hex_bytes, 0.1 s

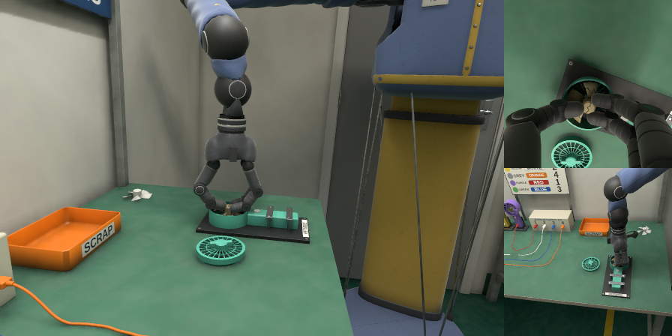R -39 268 670, 0 100 0, 99 0 17, 7, tips 0 -18 158, 15 14 161, -15 10 160. Base. Camera 304, 1 25 97, 100 -5 0

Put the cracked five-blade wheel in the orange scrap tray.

7FD8027DE800800800FFF80080C7F58007DF7EA8007E67F9800800800
